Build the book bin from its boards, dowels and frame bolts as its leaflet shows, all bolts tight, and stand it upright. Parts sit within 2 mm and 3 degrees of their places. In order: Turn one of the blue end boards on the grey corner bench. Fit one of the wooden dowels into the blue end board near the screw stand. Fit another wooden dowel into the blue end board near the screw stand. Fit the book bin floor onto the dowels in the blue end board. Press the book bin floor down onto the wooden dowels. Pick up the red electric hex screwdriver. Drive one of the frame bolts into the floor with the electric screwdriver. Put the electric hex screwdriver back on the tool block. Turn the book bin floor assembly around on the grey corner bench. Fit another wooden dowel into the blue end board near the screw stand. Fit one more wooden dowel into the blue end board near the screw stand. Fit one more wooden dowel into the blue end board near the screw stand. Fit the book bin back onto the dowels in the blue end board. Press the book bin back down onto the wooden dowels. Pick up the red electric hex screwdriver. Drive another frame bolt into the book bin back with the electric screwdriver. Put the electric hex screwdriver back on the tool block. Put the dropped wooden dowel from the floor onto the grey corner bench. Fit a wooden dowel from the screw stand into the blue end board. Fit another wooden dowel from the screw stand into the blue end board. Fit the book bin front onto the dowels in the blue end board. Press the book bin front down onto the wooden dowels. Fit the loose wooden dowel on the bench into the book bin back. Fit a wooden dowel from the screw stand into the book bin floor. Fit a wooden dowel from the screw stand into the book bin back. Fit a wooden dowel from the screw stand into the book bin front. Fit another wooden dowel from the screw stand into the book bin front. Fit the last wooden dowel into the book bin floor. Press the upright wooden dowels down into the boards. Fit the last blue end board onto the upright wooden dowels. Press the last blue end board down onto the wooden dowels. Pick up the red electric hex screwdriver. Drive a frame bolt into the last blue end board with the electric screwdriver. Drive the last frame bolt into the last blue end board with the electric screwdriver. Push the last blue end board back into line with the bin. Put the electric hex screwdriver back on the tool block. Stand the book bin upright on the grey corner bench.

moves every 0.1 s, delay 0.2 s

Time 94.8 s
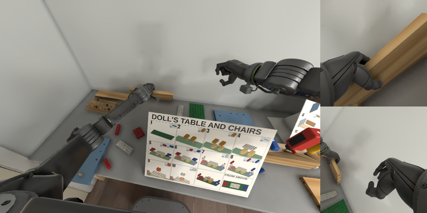C547 R560567352481586547466449579011t515523590i514556592m505537562r492534556l482533550e625538256 L487626399508590543484544412031t513487604i518444605m503443605r489442602l477441592e433599301

Li500505500m500505500r500504500l500505500
Li500505500m500505500r500504500l500505500
Li500505500m500505500r500504500l500506500
Li500506500m500505500r500504500l500506500
Li500506500m500505500r500504500l500506500
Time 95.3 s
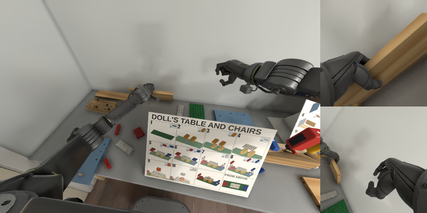C547 R560567352481586547466449579011t515523590i514556592m505537562r492534556l482533550e625538256 L487626399508590543484544412023t513487604i518452606m503451605r489448602l477449592e433599301

Lm500505500r500504500l500505500
Lt500488499i500504498m500501499r500509500l500505500
hold
Lt501486498i499506497m500503498r500507500l500504500
Lt501488498i499509497m500505498r501503499l501502499
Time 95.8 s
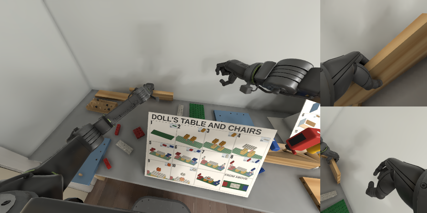C547 R560567352481586547466449579011t515523590i514556592m505537562r492534556l482533550e625538256 L487626399508590543484544412017t513486604i518456606m503456606r489454602l477456592e433599301

Lt501487498r501505498l501503499
Lt501486497i499509497l502503499
Lt501484497i499509496l501502499
L499498498t501483496i499510496m501505498
L499494497t502482496r502505498l501502499
L498489494t502480496i499511496e494496502
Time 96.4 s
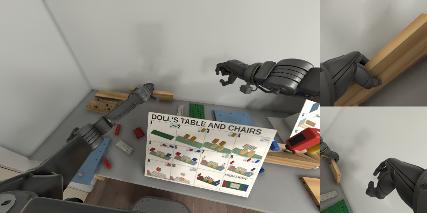C547 R560567353481586547466449579011t515523590i514556592m505537562r492534556l482533550e625538256 L487626399508590544483544412014t512483604i518457606m503456605r489457603l476458592e432599300

L498483491t501479495
L497478487t500477494i498512495
L497473484
L496472481t500475493i496513494m500504498r500503498
L496471479t500473492
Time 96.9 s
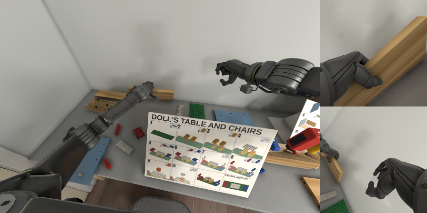C547 R560567352481586547466449579011t515523590i514556592m505537562r492534556l482533550e625538255 L487620396507590543484544412013t514483605i521458606m504458605r490459603l477460592e429598300

L496476482t500472491i495513493r500504498
L497484489t501471490i496514493m501505497
Lt501471490i496516492
Lt501470490r501505498
L500498499t501470489i497518491m500506497l501501500
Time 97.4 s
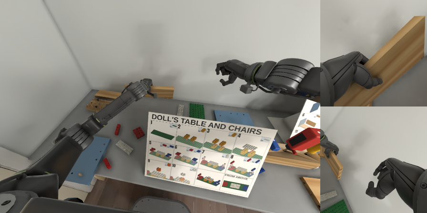C547 R560567352481586547466449579011t515523590i514556592m505537562r492534556l482533550e625538255 L486611389507590543484544412013t514482605i519457606m503458605r489459602l477460592e424597299

Lt500469489i497519491
Lt501468488r502506497
Lt501468487i499507497m500503496r501498498
Li501492501m501502496r502493500
Li501494501r502492500
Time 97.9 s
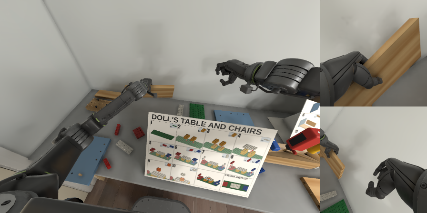C547 R560567352481586547466449579011t515523590i514556592m505537562r492534556l482533550e625538255 L486611389508590543484544412012t514482605i517456606m503458605r489460602l478460592e424597299

Lt499473489i500500499m501508494r502494499l501502499
Lt496479492r500503497l501501499
Li500505499r499509495l502501499
hold
Lr500510494
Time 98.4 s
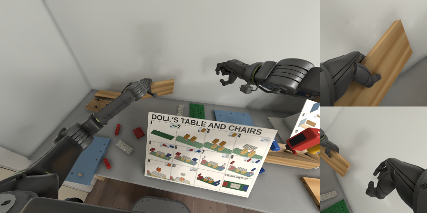C547 R560567352481586547466449579011t515523590i514556592m505537562r492534556l482533550e625538255 L486611389508590543484544412012t517473603i518446607m504451605r492452601l477460592e424597299

Li500501499r502514491
Li500498499
Li500496500r503513491
Lm501509495r503513490
Li500497500
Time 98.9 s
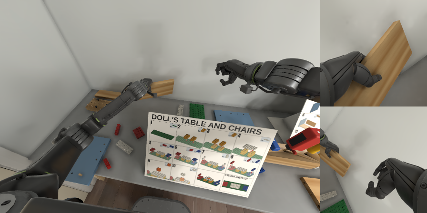C547 R560567352481586547466449579011t515523590i514556592m505537562r492534556l482533550e625538255 L486611389508590543484544412013t517474603i518445607m504452604r489458598l479460591e424597299

hold
L497498498501499501500
L486494496501501507500
L474490493501502515500
L464487491501503520500
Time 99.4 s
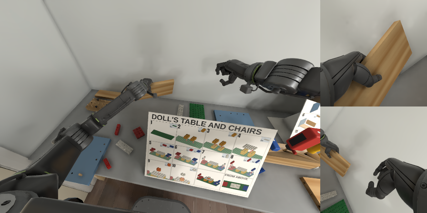C547 R560567352481586547466449579011t515523590i514556592m505537562r492534556l482533550e625538255 L485611389507590543483544412015t517474603i518441607m505453604r490459598l479460591e423597299

L461487489500504522500e472479499
L460487489500504523500
L460487489500504524500
L460486489500505524500
L460487488500505523500i500499500r500499501
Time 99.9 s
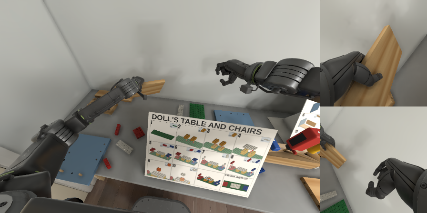C547 R560567352481586547466449579011t515523590i514556592m505537562r492534556l482533550e625538255 L470606385483588544466537413013t521473603i518441607m505453604r491463594l479460591e413590298

L460487488500505523500i500497500
L460488488500504523500r500498502
L461487489500504523500t492481492i500497499
L461487489500504523500r500502499
L461488489500505523500i500498499m500511494r500505496
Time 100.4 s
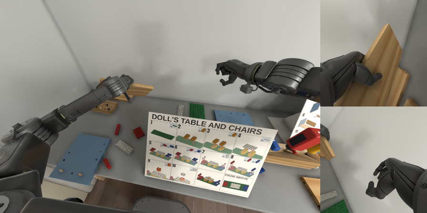C547 R560567352481586547466449579011t515523590i514556592m505537562r492534556l482533550e625538255 L452601381457577547449522417014t520472603i518438607m505452604r491461596l479460591e402583294

L460488488500505523500
L460488488500505523500
L460488488501504523500
L460489489501504523500e481482482
L460488489500504523500
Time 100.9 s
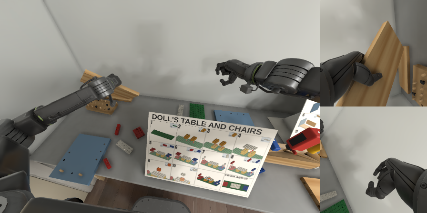C547 R560567352481586547466449579011t515523590i514556592m505537562r492534556l482533550e625538255 L434596376437558551439503421016t521471603i518436606m507451604r489462595l479461591e392575287

L461489489500504523500
L460489488500504523500
L460489488501505523500
L460489488500505523500
L460489488500504523500
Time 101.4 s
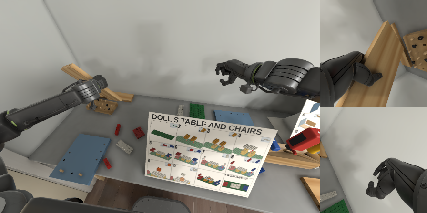C547 R560567352481586547466449579011t515523590i514556592m505537562r492534556l482533550e625538255 L416591372424534556436481425016t521471603i518436606m507451604r489462595l479461591e384568278

L462489489500504522500
L473492492500502515500
L487495495500501508500
hold
hold
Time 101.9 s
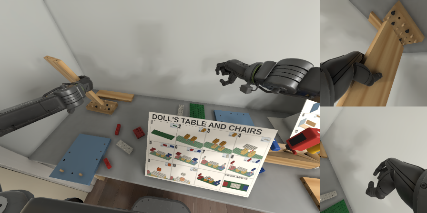C547 R560567353481586547466449579011t515523590i514556592m505537562r492534556l482533550e625538256 L400586369421511561440463429016t521471603i518436606m507451604r489462595l479461591e378561267

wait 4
L501498499
hold
hold
L501498498 B498498502
B493491509
B487481518
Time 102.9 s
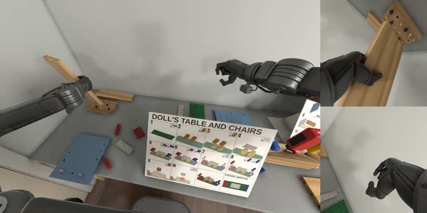C547 R560567353481586547466449579011t515523590i514556592m505537562r492534556l482533550e625538255 L400586368421510561441462429016t521471603i518436606m507451604r489462595l479461591e378561267

B480471527
B474463535
B470456542
B467451546
B465448549
